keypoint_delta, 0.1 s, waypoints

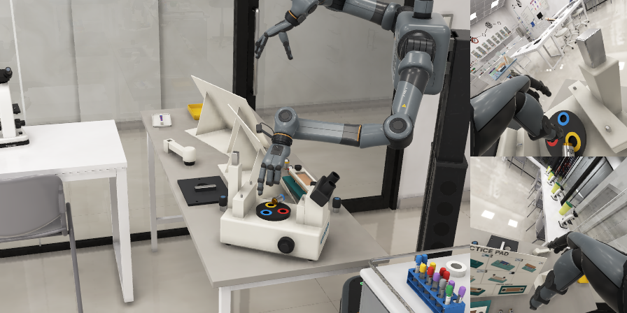R 153 566 2288, 0 100 0, -98 0 19, 96, tips 17 -13 122, 29 106 123, 6 107 125, -18 107 121. L 116 862 1790, -6 100 -7, 30 9 95, 46, tips 17 -5 124, 28 -91 125, 6 -44 75, -13 -40 67. Base. Camera 1059, 1 39 92, 100 -2 0

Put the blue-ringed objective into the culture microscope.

R500500500501500500501500500t500500500 L514498515493501467479495506t500488500i499510500m500501501r500500500 B500500500
